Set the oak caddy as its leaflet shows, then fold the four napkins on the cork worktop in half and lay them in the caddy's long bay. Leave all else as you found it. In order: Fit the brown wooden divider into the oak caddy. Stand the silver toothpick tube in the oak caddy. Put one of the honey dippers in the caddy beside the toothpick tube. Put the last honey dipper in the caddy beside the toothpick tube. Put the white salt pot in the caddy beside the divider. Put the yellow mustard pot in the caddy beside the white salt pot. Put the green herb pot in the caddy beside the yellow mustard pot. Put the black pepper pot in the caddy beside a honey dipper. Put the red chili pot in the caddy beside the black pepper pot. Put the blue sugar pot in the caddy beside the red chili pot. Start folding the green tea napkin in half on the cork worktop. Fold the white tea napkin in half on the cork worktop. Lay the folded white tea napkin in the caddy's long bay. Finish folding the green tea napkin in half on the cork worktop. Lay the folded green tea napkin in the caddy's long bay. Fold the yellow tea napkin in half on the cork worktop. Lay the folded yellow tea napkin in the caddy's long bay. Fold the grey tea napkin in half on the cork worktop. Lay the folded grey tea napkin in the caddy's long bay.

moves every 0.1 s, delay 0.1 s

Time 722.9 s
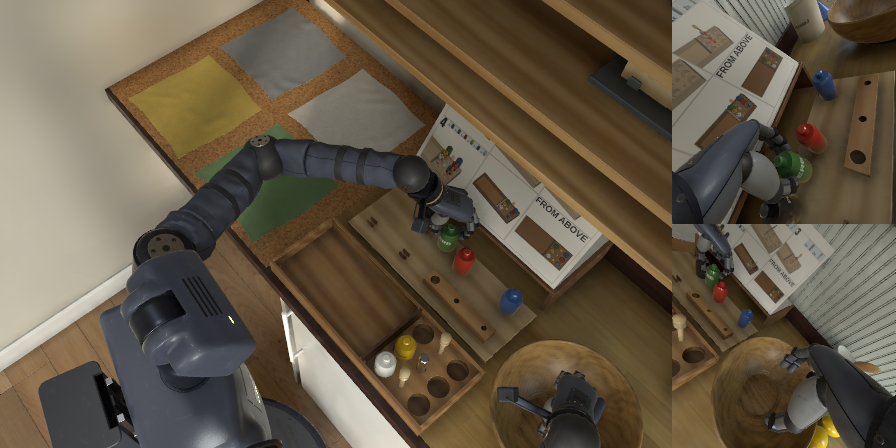C560 R594782320500600500556500583069t515505624i524589625m506589626r490540566l479539559e546762234 L563810423500600501400500505035t515479624i524429625m506428625r490459556l479460552e463777448

L496473496t501483496i499508498m499508497
L495474491l500499500
L494477484l500499500
L493484474m500508498
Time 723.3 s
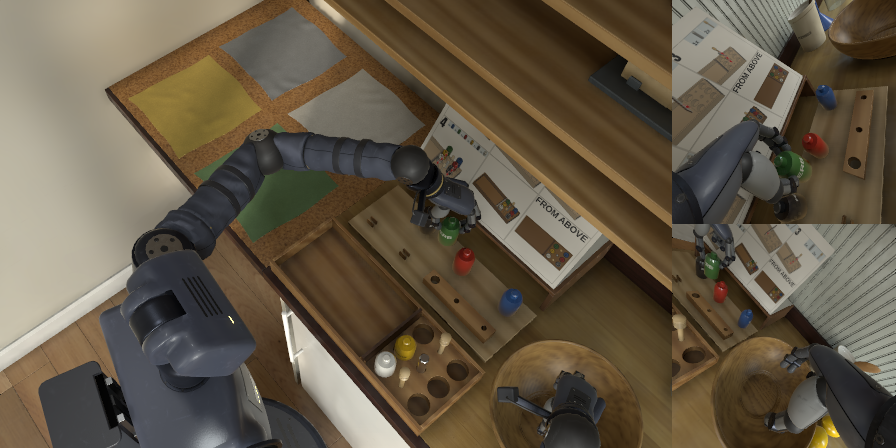C560 R594781320500600500556500583069t515505624i524589625m506589626r490540566l479539559e546762234 L561799420501600500400501505035t515479624i523429625m506428625r490457556l478459551e464773449

L493490466
L492496460500499501500
L492499456e512498493
L492500455e515496491
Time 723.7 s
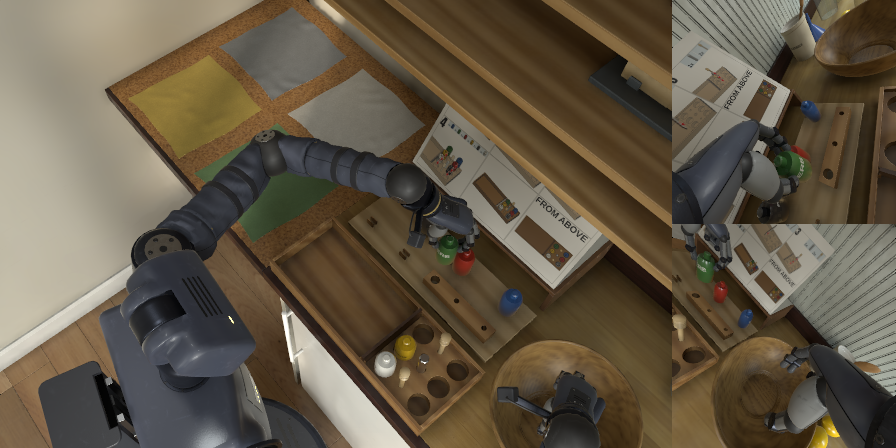C560 R594782320500600500556500583069t515505624i524589625m506589626r490540566l479539559e546762234 L558795402500600501400500504035t515479624i523429625m506428625r490457556l478458551e469771446

L490499455
L487499457
L485499457499500500500
L484501460
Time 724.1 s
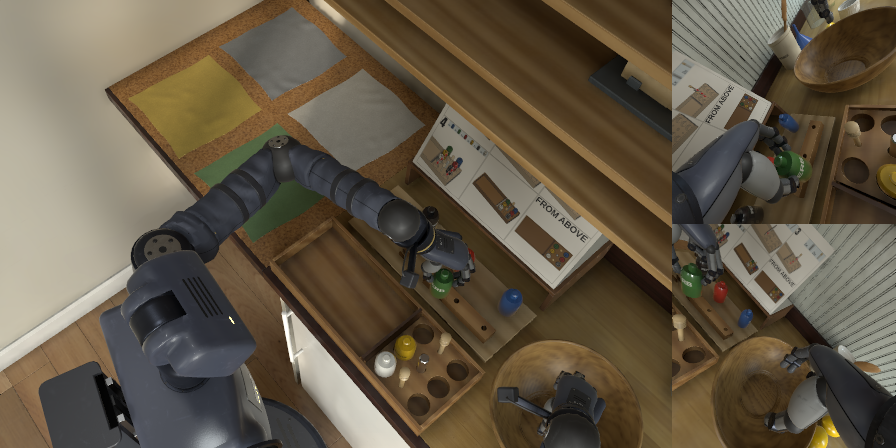C560 R594782320500600500556500583069t515505624i524589625m506589626r490540566l479539559e546762234 L554795386500600500400500504035t515479624i523429625m506428625r490457556l478458551e474770443

L483503464
L485505471
L489509478
L493513487
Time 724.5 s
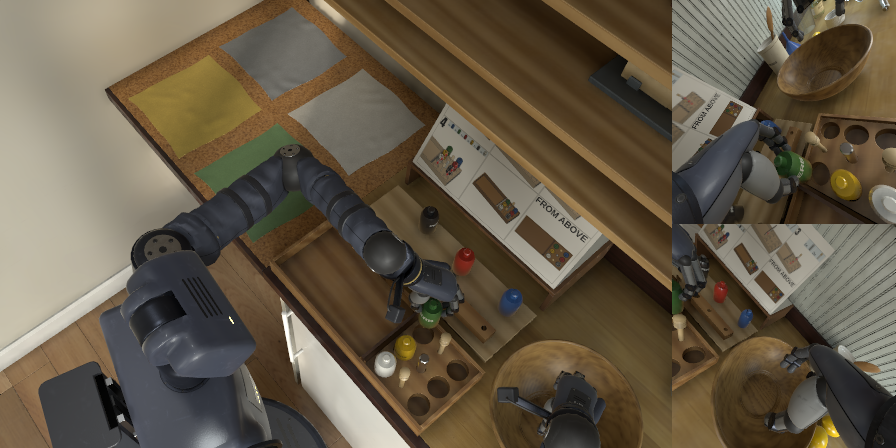C560 R594781320500600500556500583069t515505624i524589625m506589626r490540566l479539559e546762234 L547798370500600500400500504035t515479624i524429625m506428625r490457556l478458551e480772437

L497517495
L499517499
L500516501
L500512501
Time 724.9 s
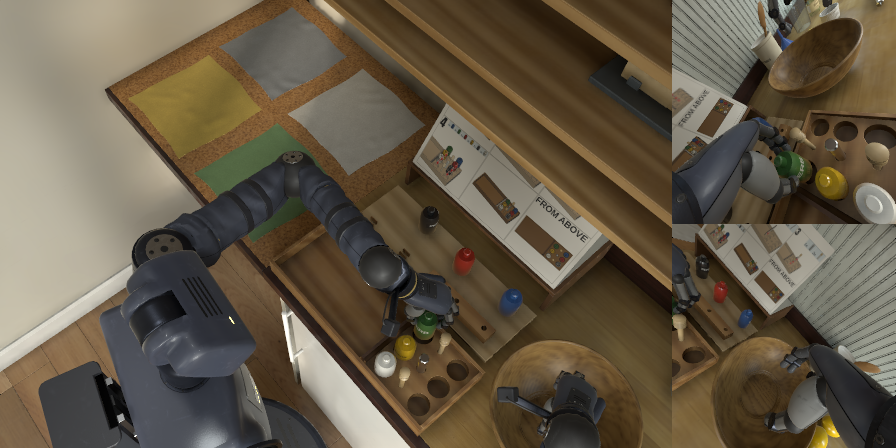C560 R594781320500600500556500583069t515505624i524589625m506589626r490540566l479539559e546762234 L546805369500600500400500504035t515479624i524429625m506428625r490457556l478458551e479777437

L500509500
L500504500
hold
hold
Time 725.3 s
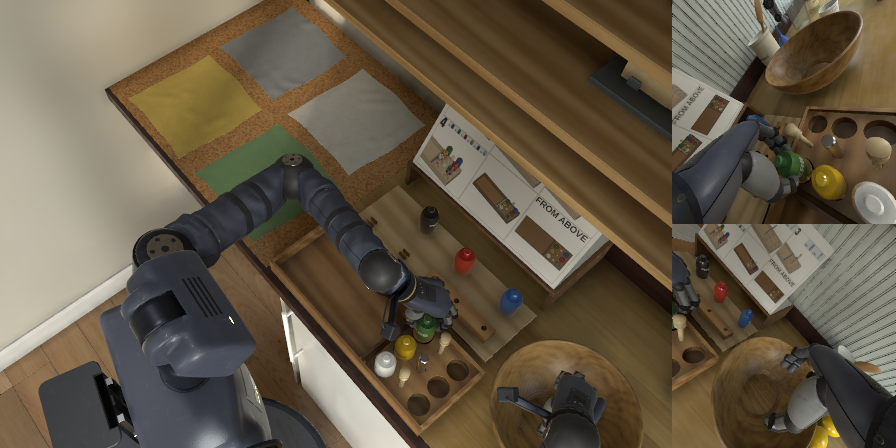C560 R594782320500600500556500583069t515505624i524589625m506589626r490540566l479539559e546762234 L546807369500600500400500504035t515479624i524429625m506428625r490457556l478458551e479778437

hold
L499500500
L500501500
L500503500
L500504499
L499504500
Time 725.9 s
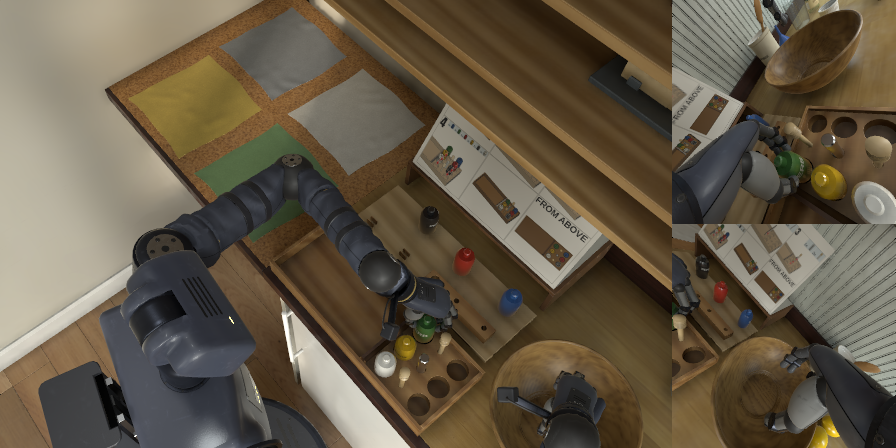C560 R594782320500600500556500583069t515505624i524589625m506589626r490540566l479539559e546762234 L546808369500600500400500504035t515479624i524429625m506428625r490457556l478458551e479778437

L500504500
L500503500
L500502500
hold
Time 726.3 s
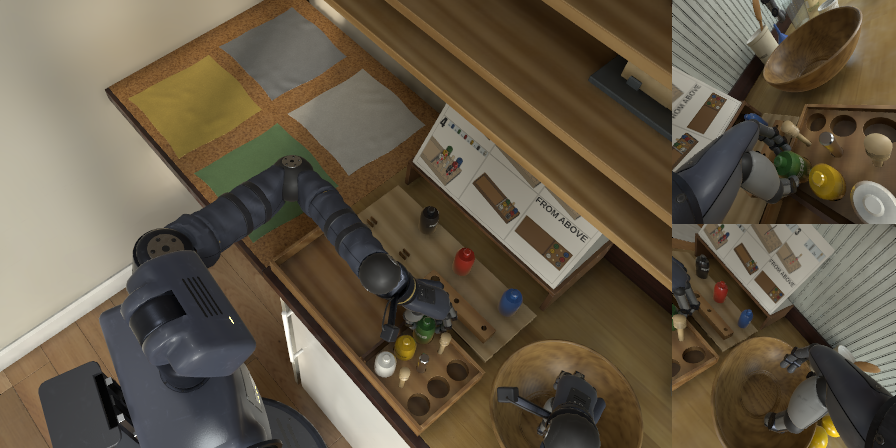C560 R594781320500600500556500583069t515505624i524589625m506589626r490540566l479539559e546762234 L546810369500600500400500504035t515479624i524429625m506428625r490457556l478458551e478780437

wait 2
L499500500
L499502500
L500504500
L500504500
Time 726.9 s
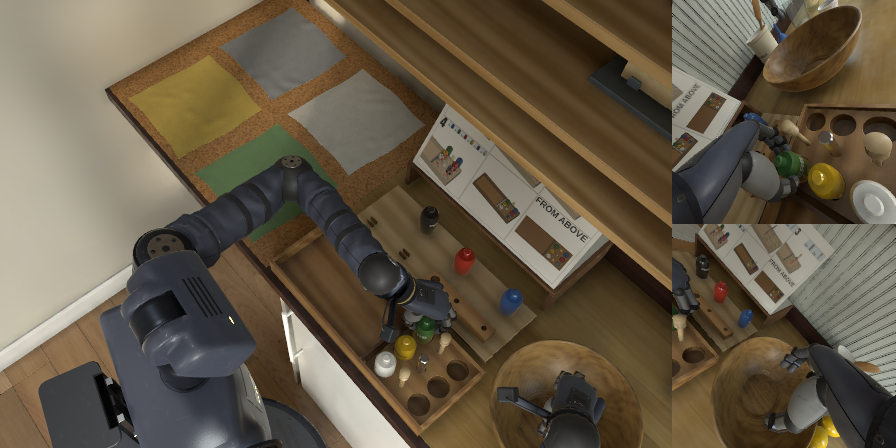C560 R594781320500600500556500583069t515505624i524589625m506589626r490540566l479539559e546762234 L546811369500600500400500504035t515479624i524429625m506428625r490457556l478458551e478780437

L500505500
L500507500e499499501
L500507500e499499501
L500505500e499502500
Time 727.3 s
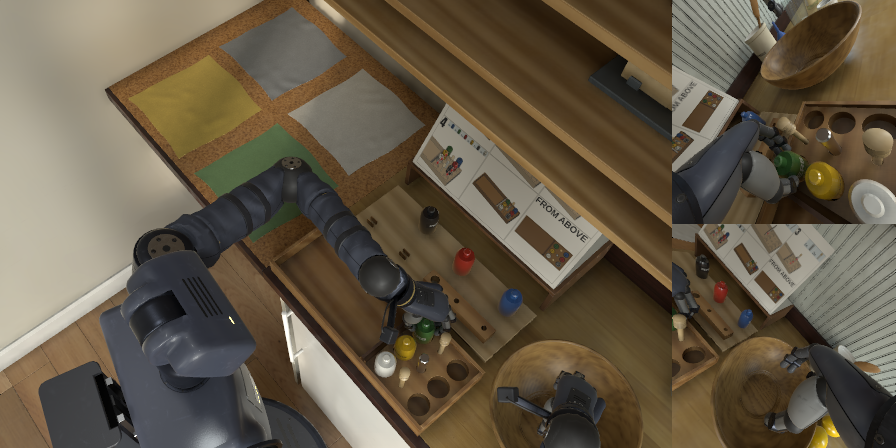C560 R594781320500600500556500583069t515505624i524589625m506589626r490540566l479539559e546762234 L546814369500600500400500504035t515479624i524429625m506428625r490457556l478458551e478780437

L499503500
L499502500
hold
L500502500
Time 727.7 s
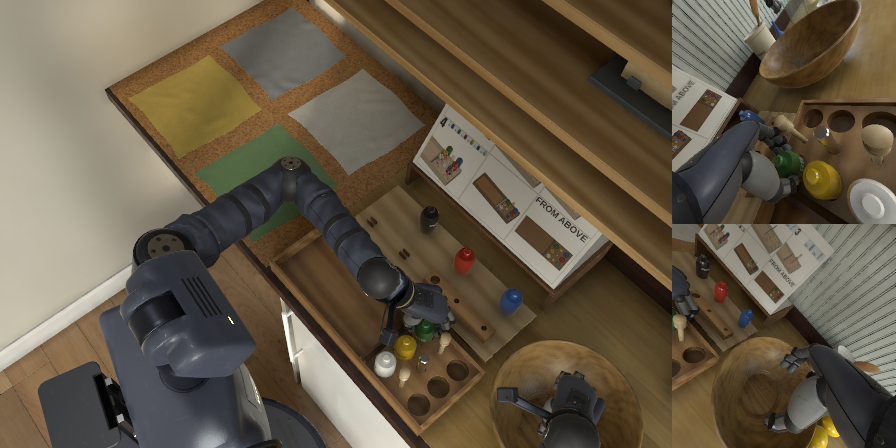C560 R593781320500600500556500583069t515505624i524589625m506589626r490540566l479539559e546762234 L546814369500600500400500504035t515479624i524429625m506428625r490457556l478458551e477781437

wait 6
L500501500t500492499i500504500m500504499
Lt500501500i500501500m500501500
Lt500501500i500499500m500499500
Lt500502500i500497500m500497500
Lt500502500i500496500m500496500
Lt500502500
Li500498500r500501501l500501501
Lr500501502l500500503
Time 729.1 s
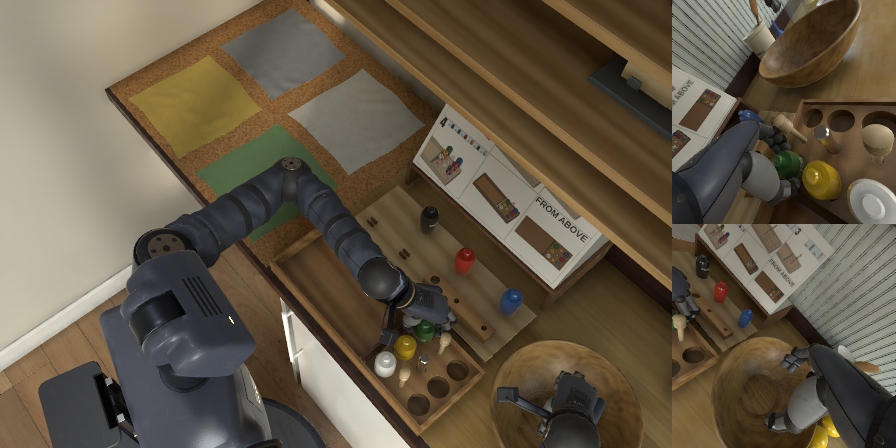C560 R594781320500600500556500583069t515505624i524589625m506589626r490540566l479539559e546762234 L546815369500600500400500504043t515483624i524425625m506424625r490457556l478458551e478781437

Lt500502500i500497500m500498500r500502506l500501504
Lr500501504l502503504
Lr500501507l501502505
hold
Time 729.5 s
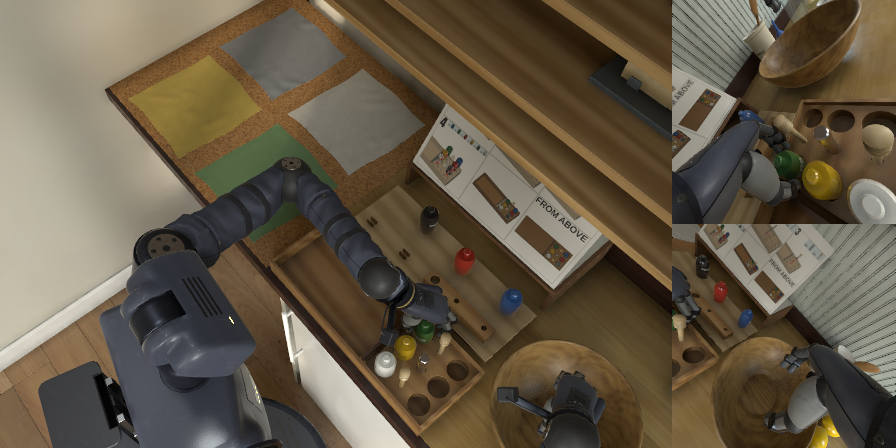C560 R594781320500600500556500583069t515505624i524589625m506589626r490540566l479539559e546762234 L546815369500600500400500504047t515484624i524422625m506422625r490459562l479461556e478781437

L500499500r500501503
Lr500500502l501500502
L500496500
L499493500
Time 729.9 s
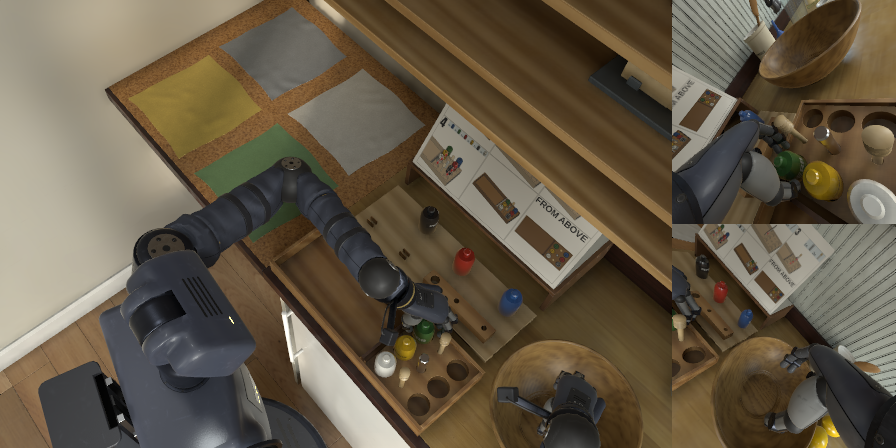C560 R594781320500600500556500583069t515505624i524589625m506589626r490540566l479539559e546762234 L546814369500600500400500504047t515485624i524422625m506422625r490460566l479461560e478781437

L499489500
L500485500
L500480500
L500476500
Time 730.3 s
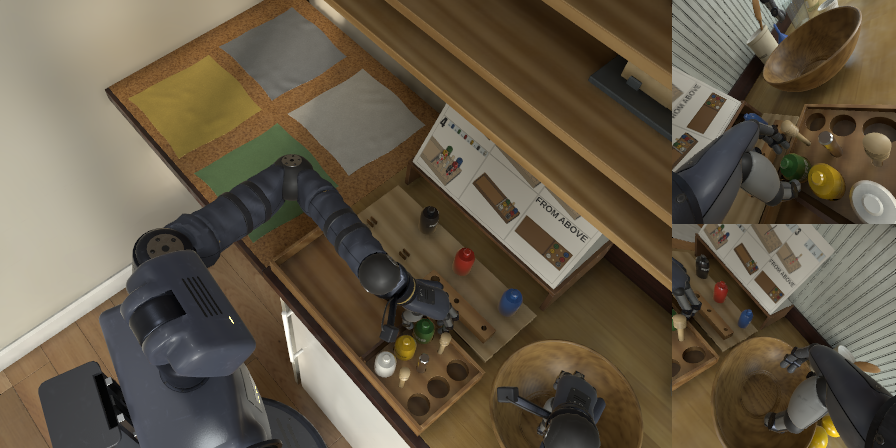C560 R594781320500600500556500583069t515505624i524589625m506589626r490540566l479539559e546762234 L546809369500600500400500504047t515485624i524422625m506422625r490460566l479461560e478779437

L500475500
L500475500
L500480501
L500485500
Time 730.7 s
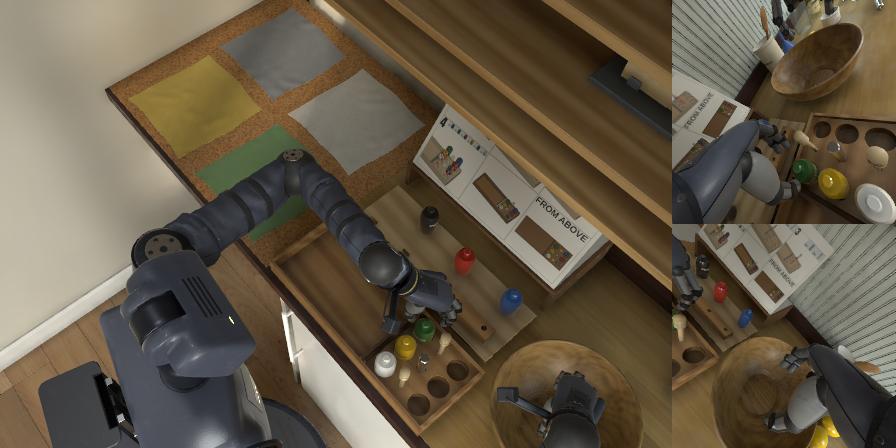C560 R594781320500600500556500583069t515505624i524589625m506589626r490540566l479539559e546762234 L546798369500600500400500504048t515485624i524422625m506422625r490460566l479461560e481773437

L500492500
hold
hold
hold
L500500505
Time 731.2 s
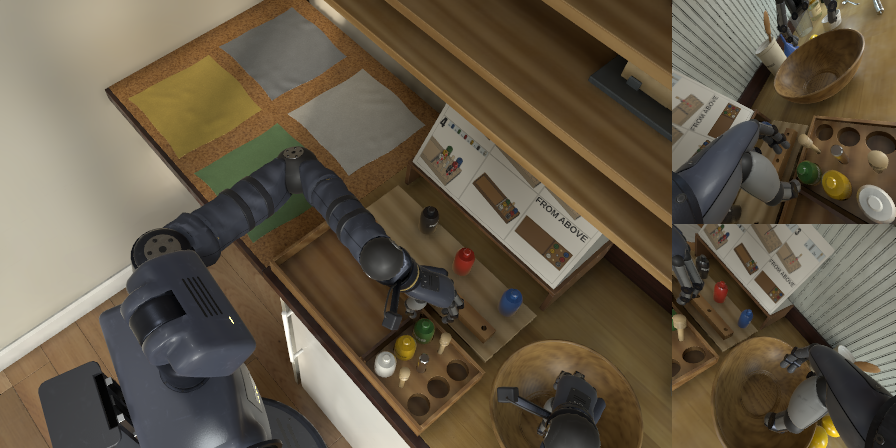C560 R594781320500600500556500583069t515505624i524589625m506589626r490540566l479539559e546762234 L546796369500600500400500504048t515485624i524422625m506422625r490460566l479461560e481772437

L500499512501501500500t500501500i500499500m500499500
L500499524501502499500
L501499534500503499500i500499500m500499500
L501500542500504499500t500501500i500499500e472499521
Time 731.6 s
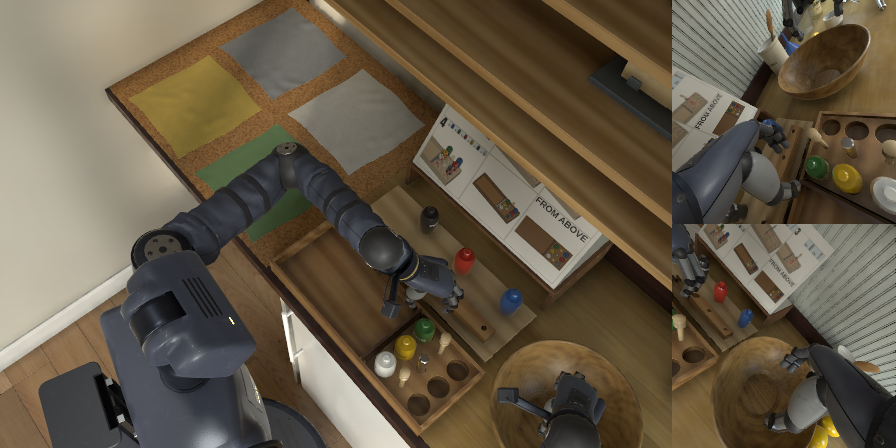C560 R594782320500600500556500583069t515505624i524589625m506589626r490540566l479539559e546762234 L547795378501600501400501507049t515485624i524421625m506421625r490460566l479461560e475772442

L502499547501504499500t500502500i500498500m500498500e470498521
L502499549501504499500e470498519
L502500549501505500500
L502499550501505499500
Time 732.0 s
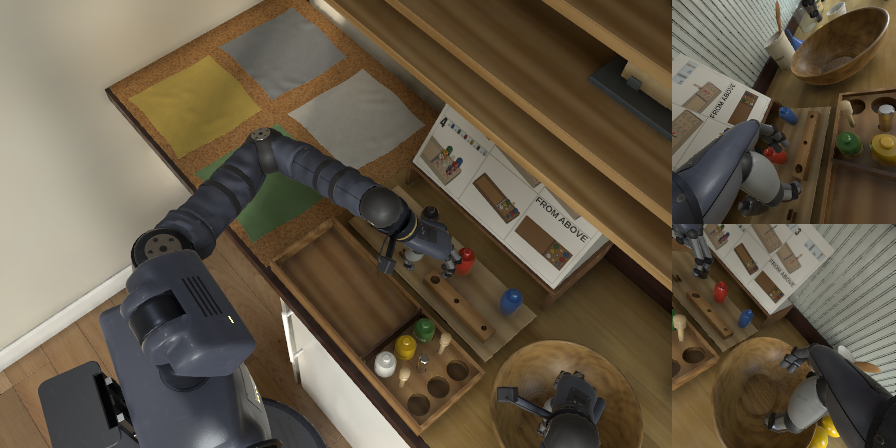C560 R593782320500600500556500583069t515505624i524589625m506589626r490540566l479539559e546762234 L547795399502600502401501513052t515487624i524419625m506419625r490460566l479461560e462771450

L502499550501505499500t500501500i500499500m500499500
L502499549501504499500
L502499548501504499500t500501500i500499500
L503502544501504499500t500501500
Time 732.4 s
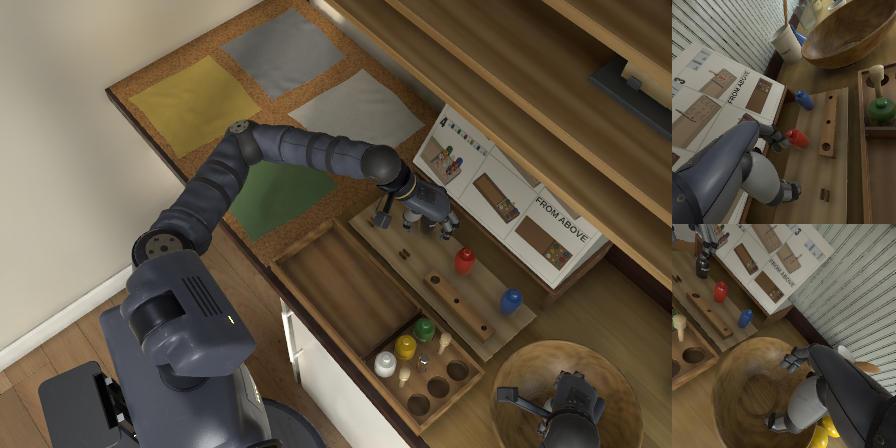C560 R593781320500600500556500583069t515505624i524589625m506589626r490540566l479539559e546762234 L548795420503600503402503520054t515488624i524419625m506419625r490460566l479461560e453771454

L505505539500504499500
L506510530
L508513522501501500500
L508515513
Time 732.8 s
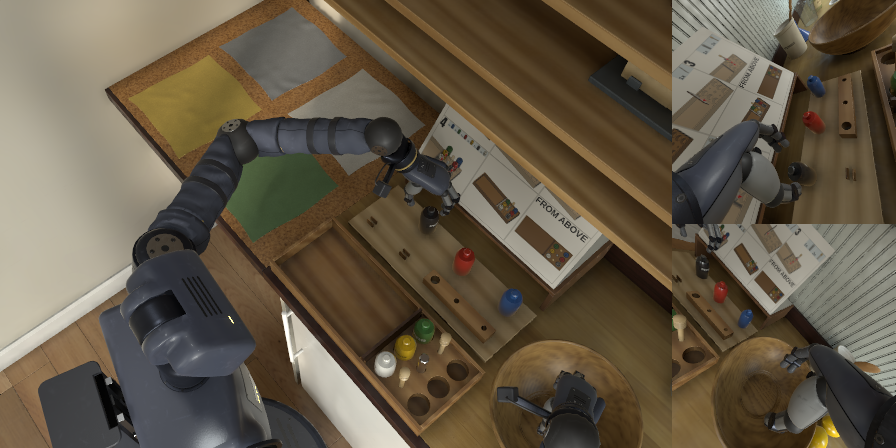C560 R593781320500600500556500583069t515505624i524589625m506589626r490540566l479539559e546762234 L551799434504600503403503524055t515488624i524418625m506419625r490460566l479461560e451773454

L508515508
L506511504
L504506503
L501503501
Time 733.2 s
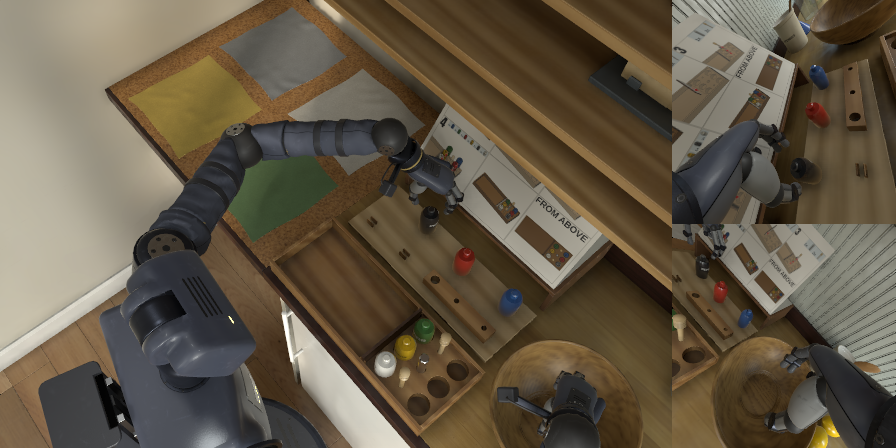C560 R594782320500600500556500583069t515505624i524589625m506589626r490540566l479539559e546762234 L554803437504600504403503524055t515488624i524418625m506419625r490460566l479461560e452775454

hold
hold
hold
L500502500
L500504500
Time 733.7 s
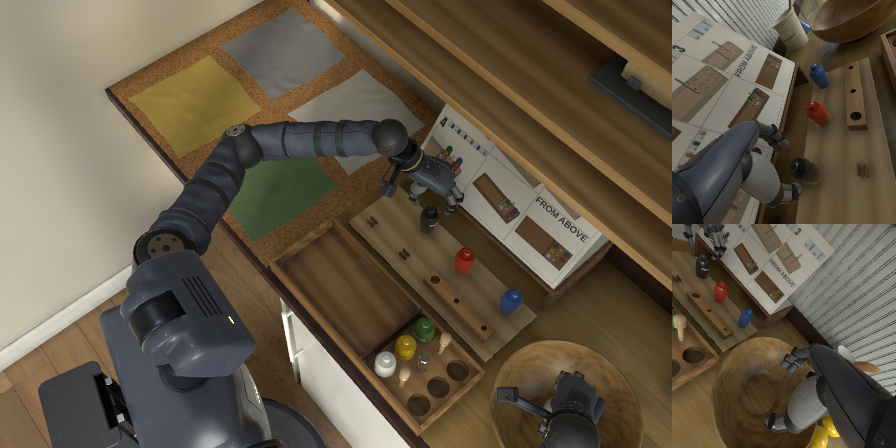C560 R594781320500600500556500583069t515505624i524589625m506589626r490540566l479539559e546762234 L553804437504600504403503524055t515488624i524418625m506419625r490460566l479461560e452775454

L500508500
L500511500t500498500i500501500m500501500
L500514501t500499500e497501501
L500516501e496502501
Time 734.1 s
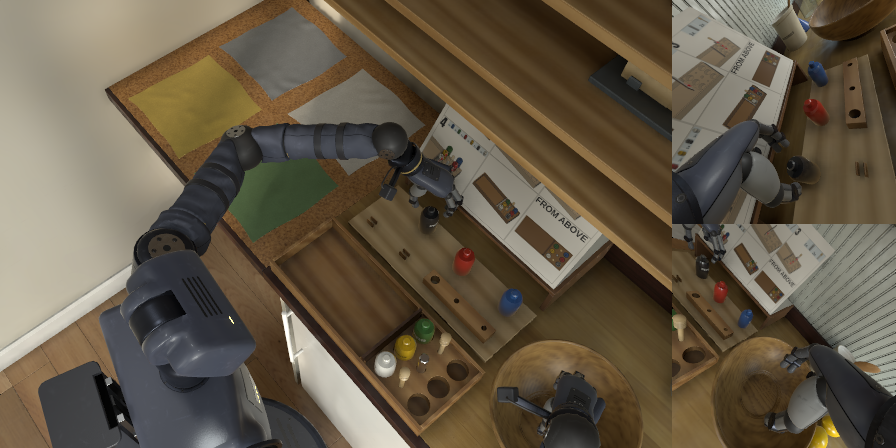C560 R594781320500600500556500583069t515505624i524589625m506589626r490540566l479539559e546762234 L554808437504600504403503524054t515488624i524419625m506419625r490460566l479461560e452776454

L500515500e496505500
L500513499e498506499
L500509500
L500505500
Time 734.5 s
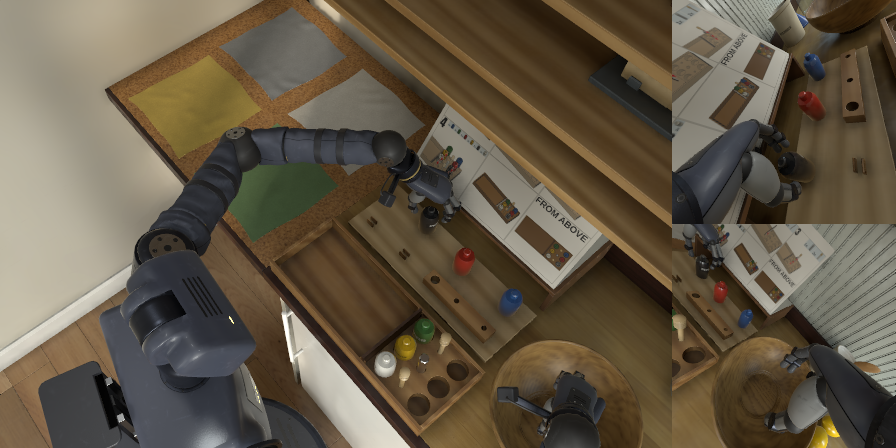C560 R594781320500600500556500583069t515505624i524589625m506589626r490540566l479539559e546762234 L554814437504600504403503524053t515487624i524419625m506419625r490460566l479461560e451778453

hold
hold
hold
Lt500495500i500505500m500505500
hold
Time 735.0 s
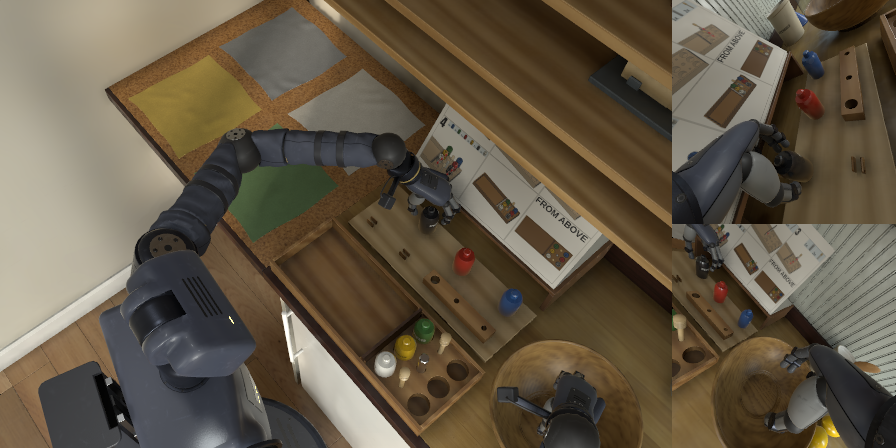C560 R594781320500600500556500583069t515505624i524589625m506589626r490540566l479539559e546762234 L554815437504600504403503524051t515486624i524420625m506420625r490460566l479461560e451778453

Li500505500m500505500
Lt500496500i500505500m500505500
Lt500496500i500505500m500505500
Lt500496500i500505500m500505500
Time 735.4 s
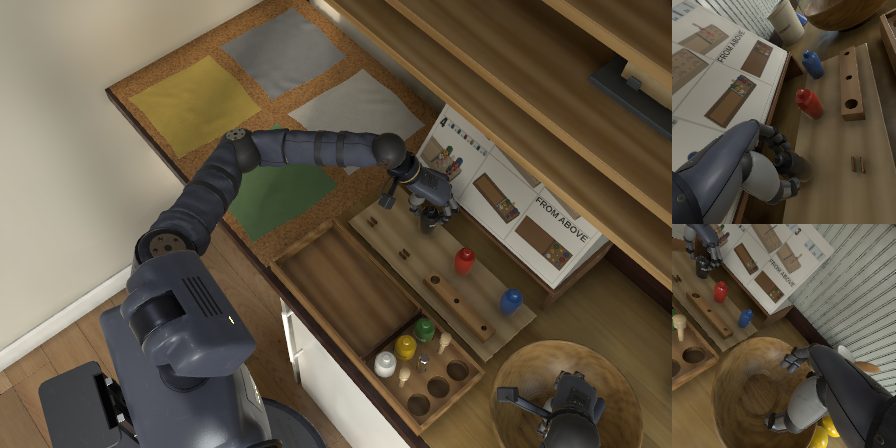C560 R594781320500600500556500583069t515505624i524589625m506589626r490540566l479539559e546762234 L554815437504600504403503524039t515481625i524427626m506427625r490460566l479461560e451778453

Lt500499500i500501500m501500500
Lt500494499i499503499m500502499r500500499l500500499
Lt501487497i499506498m500505498r500500497l500500497
Lt501482496i499509498m500508497
Lr500500497l501500497
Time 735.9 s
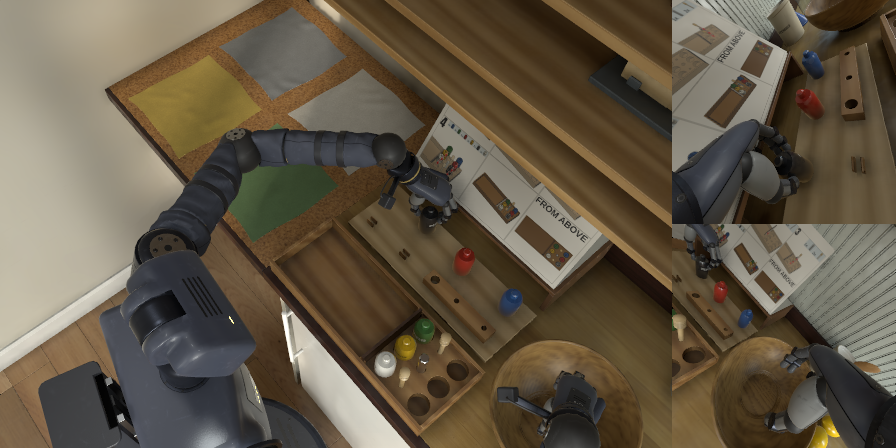C560 R594781320500600500556500583069t515505624i524589625m506589626r490540566l479539559e546762234 L554815437504600504403503524036t515479624i524428625m506428625r490460565l479461559e451778453

Li499509499m500509498r500500497l501499497
hold
Li499509498r500500497l500500498
Ll500500498
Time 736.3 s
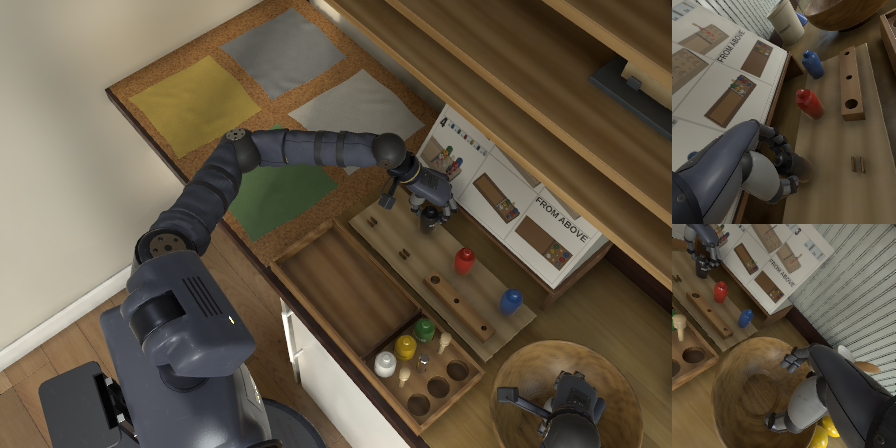C560 R594781320500600500556500583069t515505624i524589625m506589626r490540566l479539559e546762234 L554815437504600504403503524035t515479624i524429626m506429625r490460561l479460554e451778453

L500499500r500499497l500500498
L500497500
L500493500t502483496r500499498l500499498
L499488500
L499483499r500499498
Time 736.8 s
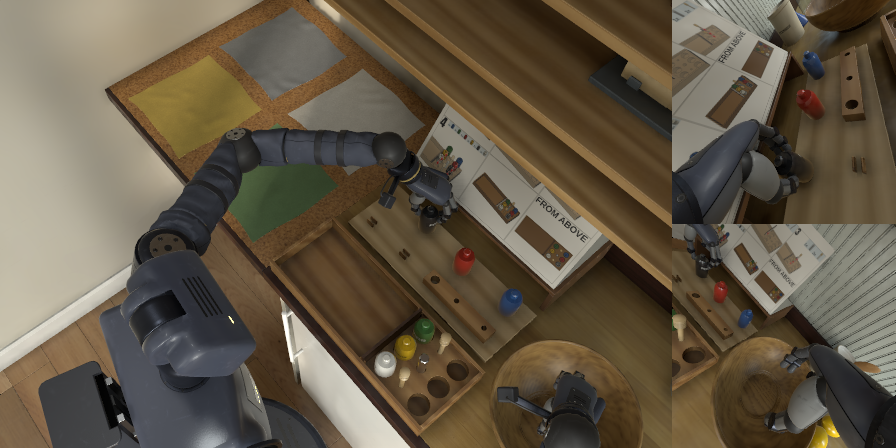C560 R594782320500600500556500583069t515505624i524589625m506589626r490540566l479539559e546762234 L554814437504600504403503524035t515479624i524429625m506429625r490459558l479460552e451778453

L498478498
L497475497
L496471496
L496472490500499500500
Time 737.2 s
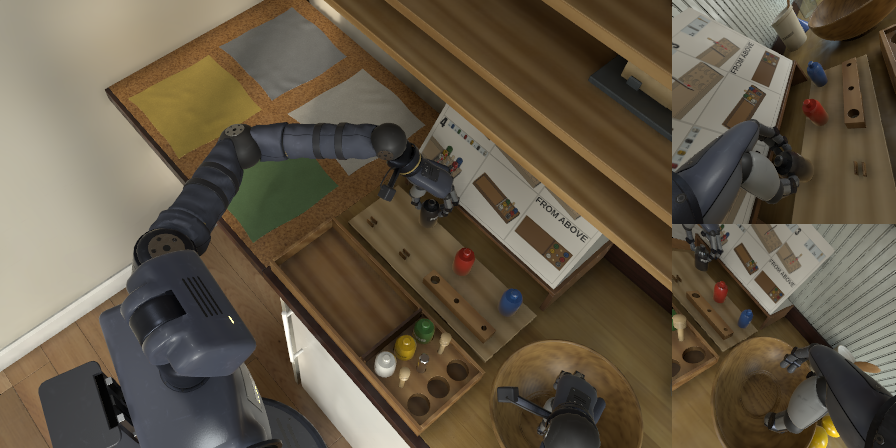C560 R594782320500600500556500583069t515505624i524589625m506589626r490540566l479539559e546762234 L553803436504600504403503524035t516479624i524429625m506429625r490458556l478459551e451773454

L498475483500498500500
L501483473500497500500
L505489463500495500500
L508495455500494500500
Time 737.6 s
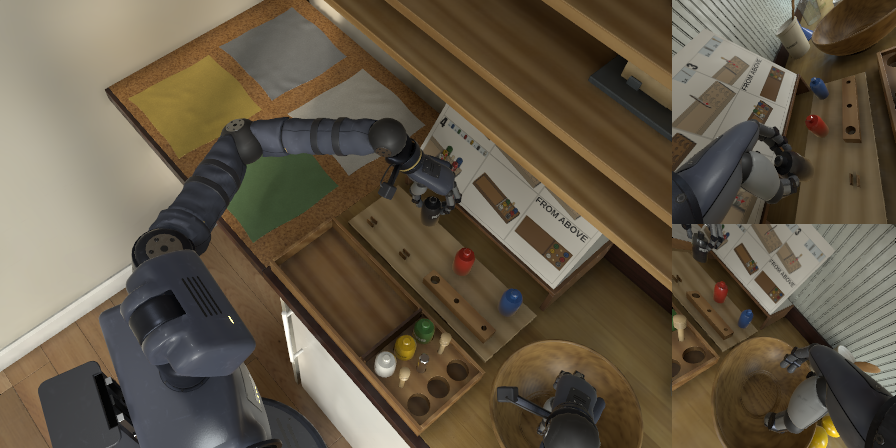C560 R593781320500600500556500583069t515505624i524589625m506589626r490540566l479539559e546762234 L552794427504600504402503520035t516479624i524429625m506429625r490458556l478459551e456771453

L510498452500493500500e526495489
L512499451500494500500
L513500451500495500500
L516499451
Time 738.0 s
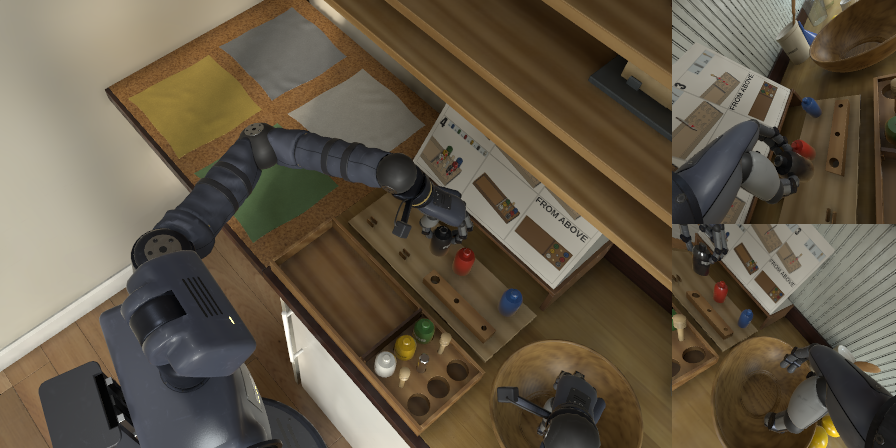C560 R594782320500600500556500583069t515505624i524589625m506589626r490540566l479539559e546762234 L556794409504600504401503512035t516479624i524429625m506429625r490458556l478459551e464770449

L518500452500499500500
L519500453500499500500
L520499454
L518499454e531493470
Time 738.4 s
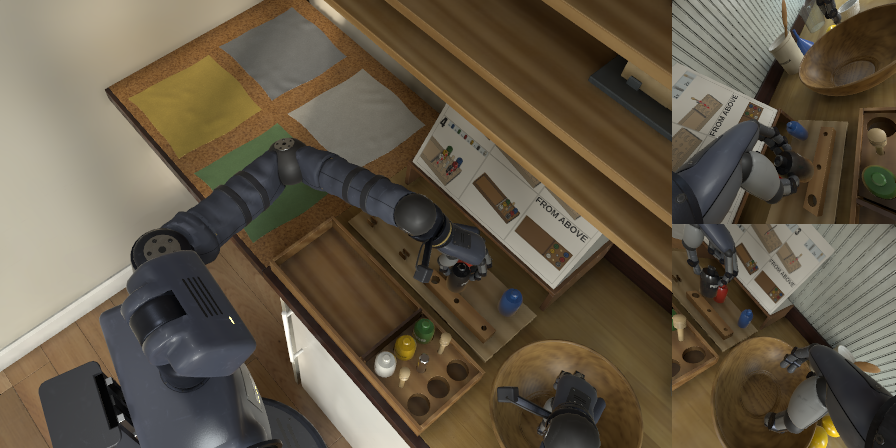C560 R594782320500600500556500583069t515505624i524589625m506589626r490540566l479539559e546762234 L565794386503600504400503509035t516479624i524429625m506429625r490458556l478459551e483769436

L516500453
L510499453
L501499454
L490499457
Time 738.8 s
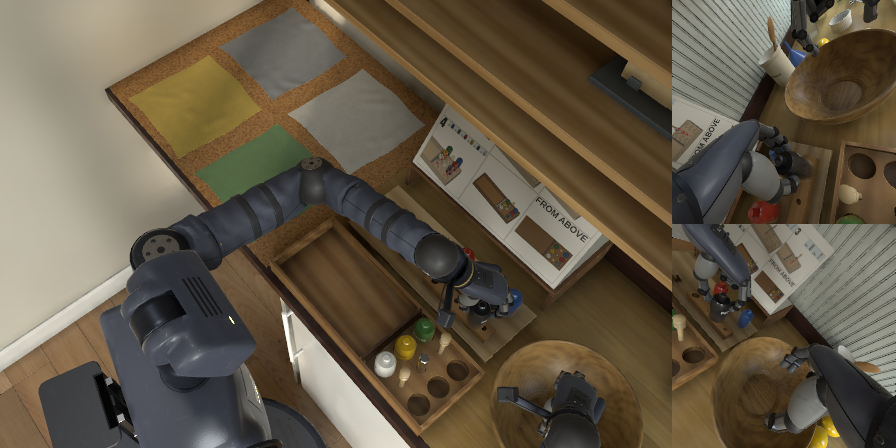C560 R594782320500600500556500583069t515505624i524589625m506589626r490540566l479539559e546762234 L571793366503600504400503509035t516479624i524429625m506429625r490458556l478459551e494767423

L480500460
L472500464
L467500468t500483496r499499499l500499500e505500491
L465499470e505499491
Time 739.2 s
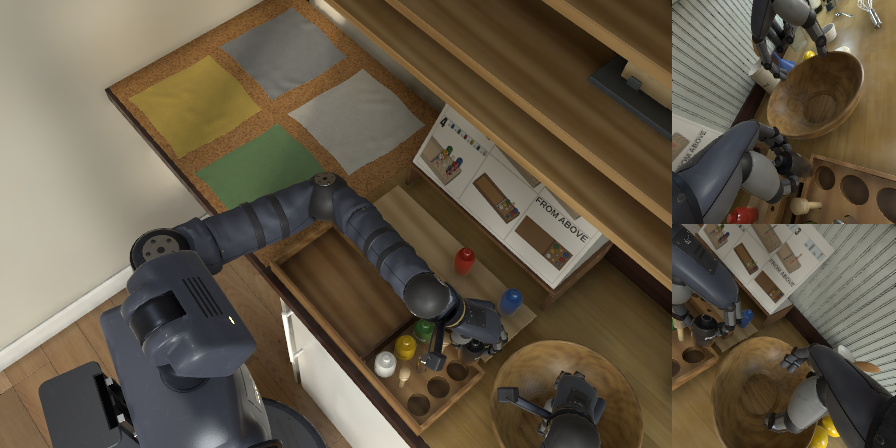C560 R594782320500600500556500583069t515505624i524589625m506589626r490540566l479539559e546762234 L564794351504600504400503509035t516479624i524429625m506429625r490458556l478459551e497768418

L464499472e506498489
L466501473e506499489
L470504477
L477507482
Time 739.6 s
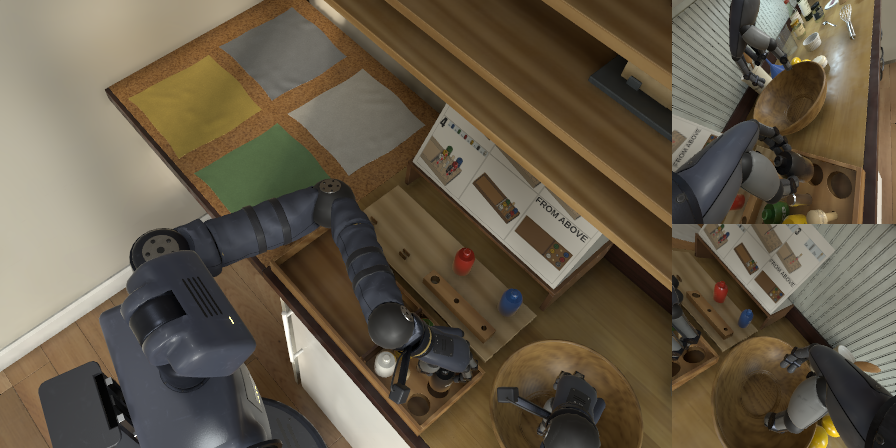C560 R594782320500600500556500583069t515505624i524589625m506589626r490540566l479539559e546762234 L549794338504600504400504509035t515479624i524429625m506429625r489457556l478458551e499767414

L485512489
L492516494
L497519498
L499519500
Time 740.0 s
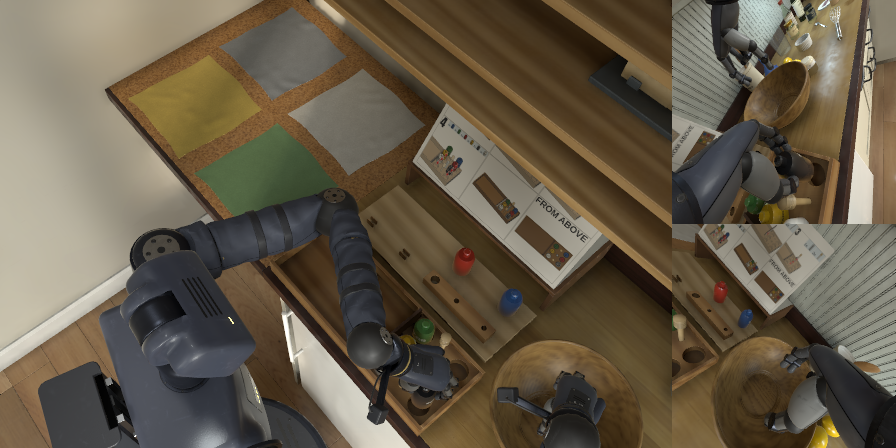C560 R594781320500600500556500583069t515505624i524589625m506589626r490540566l479539559e546762234 L542800333504600504400503509035t515479624i524429625m506429625r489457556l478458551e500771411

L500517500
L500513500
L500509500
L500504500
